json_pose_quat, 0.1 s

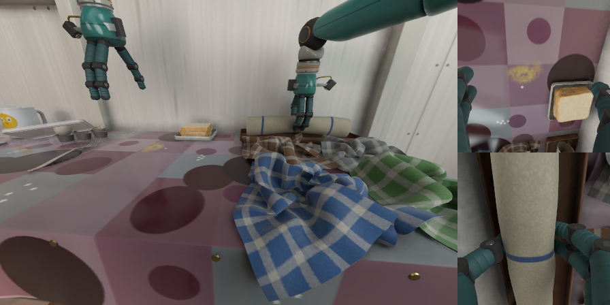R 715 -165 854, 14 -1 -99, -99 -1 -14, 41, tips 0 -33 145, 12 25 146, -12 25 147. L 575 313 958, 17 0 -98, 98 -1 17, 126, tips 0 75 145, 12 -74 147, -12 -74 147. Base. Head 6 20. Camera 187 9 938, 93 9 -35, 10 -100 0
{"right": {"position": [0.715, -0.165, 0.854], "rotation": [0.047, -0.708, 0.702, -0.053], "gripper": 0.041, "thumb": [0.000, -0.033, 0.145], "index": [0.012, 0.025, 0.146], "middle": [-0.012, 0.025, 0.147]}, "left": {"position": [0.575, 0.313, 0.958], "rotation": [0.061, 0.707, 0.701, 0.063], "gripper": 0.126, "thumb": [0.000, 0.075, 0.145], "index": [0.012, -0.074, 0.147], "middle": [-0.012, -0.074, 0.147]}, "base": [0.000, 0.000, 0.000], "head": [0.098, 0.352]}

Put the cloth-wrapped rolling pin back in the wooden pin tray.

{"right": {"position": [0.716, -0.165, 0.849], "gripper": 0.027, "thumb": [0.000, 0.002, 0.130], "index": [0.012, -0.003, 0.136], "middle": [-0.012, -0.004, 0.135]}, "left": {"middle": [-0.012, -0.075, 0.147]}, "head": [0.100, 0.351]}
